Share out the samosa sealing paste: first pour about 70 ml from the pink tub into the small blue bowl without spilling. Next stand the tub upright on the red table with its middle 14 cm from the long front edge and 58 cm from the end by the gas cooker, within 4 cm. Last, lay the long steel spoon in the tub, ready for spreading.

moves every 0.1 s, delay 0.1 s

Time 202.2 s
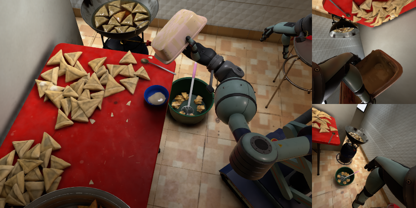C557 R619706447500600499444501583096t515488623i521606624m504606625r487607622e698663477 L520657417439422516545450426096t516513621i521389620m504395626r488394622e565665313

L499539497500500497500
L492618498499499489500
L490633499498499487500
L493626500498500488500e487496559
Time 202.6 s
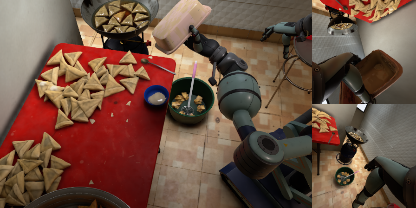C557 R619706447500600499444501583096t515488623i521606624m504606625r487607622e698663477 L520660417438423515545449427096t515513621i521389620m504395626r488394622e565665313

L498590498499501492500e492485562
L503500498500500500500e498497513
L504420497501500506500e504511467
L506380494502500511500e509501463
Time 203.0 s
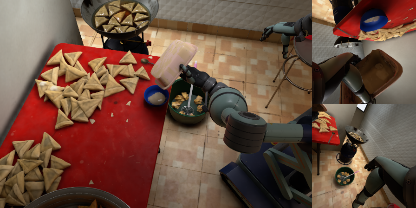C557 R619706448500600499444501583096t515488623i521606624m504606625r487607622e698663477 L519694419431430517540443428096t515513621i521389620m504395626r488394622e562665325

L508369495502500513500e512478484
L509366499502500513500e515459499
L505441499501500506500e506476507
L499550497499500496500t497479503m500517501r500510503e492509514
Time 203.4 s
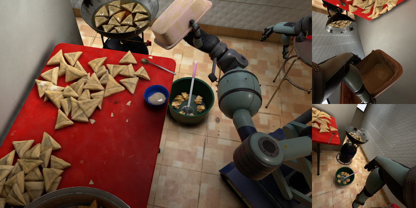C557 R619706447500600499444501583096t515488623i521606624m504606625r487607622e698664477 L521641418443419515548452426096t515513621i521389620m504395626r488394622e567661312

L491623497498500488500e483527523
L490634499499500487500e483518537
L494625500499500488500e488490563
L498600499498500491500e492480574
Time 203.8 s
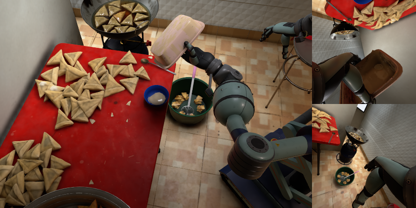C557 R618706447500600499444501583096t515488623i521606624m504606625r487607622e698663477 L519676418434427516542446427096t516513621i521389620m504395626r488394622e563669316

L499551498e496488554
L499514498500500498500e499495527
Le500498513
hold
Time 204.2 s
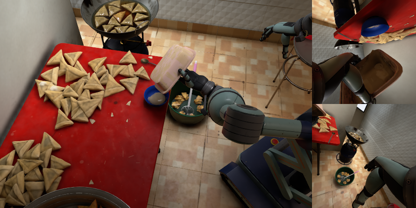C557 R619706447500600499444501583096t515488623i521606624m504606625r487607622e698663477 L518704418429432517538442428096t516513621i521389620m504395626r488394622e561663334

hold
hold
L500498497
hold
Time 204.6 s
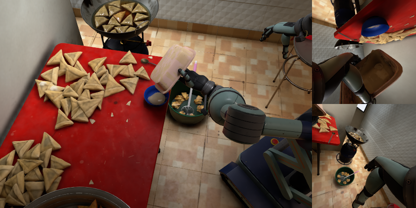C557 R619706447500600499444501583096t515488623i521606624m504606625r487607622e698664477 L518703418428433517537442428096t516513621i521389620m504395626r488394622e561663334

L501497498
hold
hold
hold
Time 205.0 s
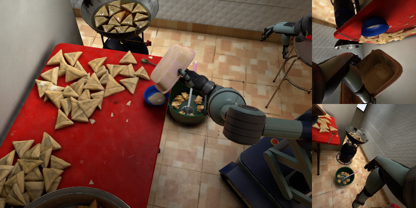C557 R619706447500600499444501583096t515488623i521606624m504606625r487607622e698664477 L518703418428433517537442428096t516513621i521389620m504395626r488394622e561663333

hold
hold
hold
hold
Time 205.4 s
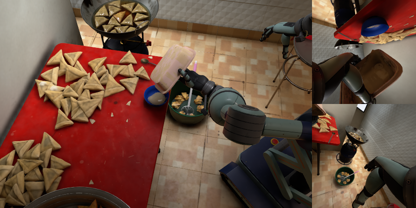C557 R619706447500600499444501583096t515488623i521606624m504606625r487607622e698664477 L518703418428433517537442428096t516513621i521389620m504395626r488394622e561663333

L500498497501500500500
L500498490504504500500
L500490484507507502500t495479503r501509502e499511479
L502454486506506505500e503520454
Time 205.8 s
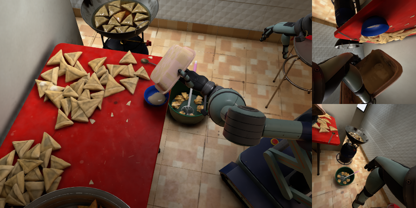C557 R619706447500600499444501583096t515488623i521606624m504606625r487607622e698664477 L518703417428432517536443426096t516513621i521389620m504395626r488394622e561664331

L505413493504502509500e506531443
L508389495503500511500e508520458
L508380495502500512500e508493484
L508373497501500513500t500472504i499518506m500513500r500505501
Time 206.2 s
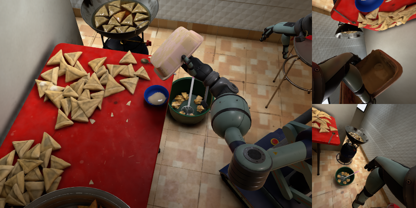C557 R619706447500600499444501583096t515488623i521606624m504606625r487607622e698664477 L519673413436425516537452420096t516513621i521389620m504395626r488394622e565676308

L506399497501500511500t500470504
L502494497500500501500
L495588498499499492500
L491626498498499488500
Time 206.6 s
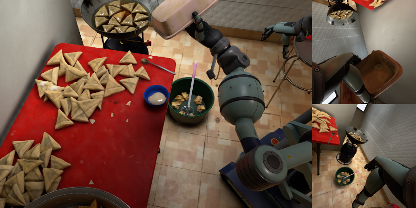C557 R619706447500600499444501583096t515488623i521606624m504606625r487607622e698663477 L522639413445418515541458419096t516512621i521389621m503395626r488394622e567669305

L492618498498500489500
L496606499499500490500e485488549
L499570498499500493500t497472503i500520505m501515500e489479549
L502492498500501501500t499469503i500521506m501516500e498499507
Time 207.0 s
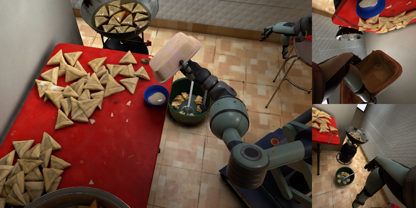C557 R619706447500600499444501583096t515488623i521606624m504606625r487607622e698663477 L518690413433428516535450421096t518511622i520388620m503394626r488393621e563675313

L504422497501500507500e506516473
L506388494502499510500e507507476
L509372495502500512500e506482494
L509361498502500514500t496470502i500523507r500506502e507456505
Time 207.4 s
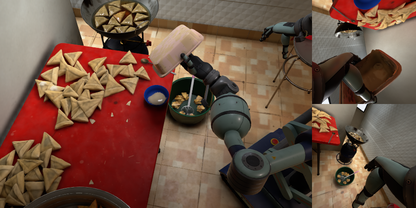C557 R619706447500600499444501583096t515488623i521606624m504606625r487607622e698664477 L519670413437424516538453420096t519510623i521386620m503393625r488392621e564679307

L505437498501500507500t497468502i500526507m501524499
L499553498499500495500t497462504i500531510
L491629498498500487500
L491629497498500488500
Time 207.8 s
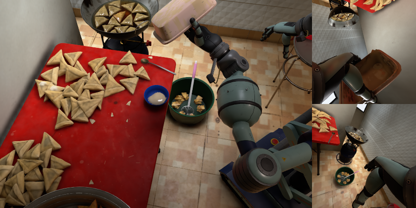C557 R619706447500600499444501583096t515488623i521606624m504606625r487607622e698664477 L522648414443419515541456420096t520512623i521385620m503393625r487392621e566675305

L495614499498500490500e486489542
L499579499499500492500e487480548
L502502499500500499500e496494513
L503428497501500506500e506505482
